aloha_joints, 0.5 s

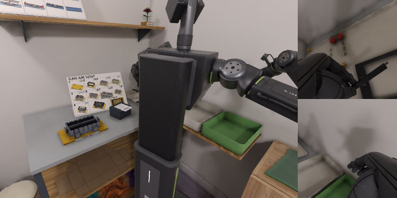R joints -40 68 66 140 106 -73 35, 325 -268 359, -11 51 -85, 98 18 -2, 81, tips 13 -10 103, 18 89 104, 3 90 105, -11 90 102, -24 88 86. L joints 100 7 122 106 -67 -65 -115, 372 492 121, -24 -7 -97, -96 -10 24, 0, tips 13 -33 104, 20 -45 106, 6 -47 105, -8 -34 53, -18 -34 48. Torso joints 784. Base. Camera -598 -282 578, 75 53 -40, 59 -81 4
[1.740, 0.115, 2.131, 1.852, -1.161, -1.140, -2.003, 0.00, 0.013, -0.033, 0.104, 0.020, -0.045, 0.106, 0.006, -0.047, 0.105, -0.008, -0.034, 0.053, -0.018, -0.034, 0.048, -0.692, 1.180, 1.144, 2.451, 1.850, -1.268, 0.618, 1.00, 0.013, -0.010, 0.103, 0.018, 0.089, 0.104, 0.003, 0.090, 0.105, -0.011, 0.090, 0.102, -0.024, 0.088, 0.086, 0.784, 0.000, 0.000, 0.000]

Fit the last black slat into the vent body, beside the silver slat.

[1.877, 0.057, 2.239, 2.175, -0.846, -1.143, -2.219, 0.00, 0.013, -0.036, 0.104, 0.020, -0.043, 0.106, 0.005, -0.045, 0.104, -0.008, -0.034, 0.052, -0.018, -0.034, 0.048, -0.692, 1.179, 1.142, 2.451, 1.849, -1.266, 0.618, 1.00, 0.013, -0.010, 0.103, 0.018, 0.089, 0.104, 0.003, 0.089, 0.105, -0.011, 0.090, 0.102, -0.024, 0.088, 0.086, 0.785, 0.000, 0.000, 0.000]
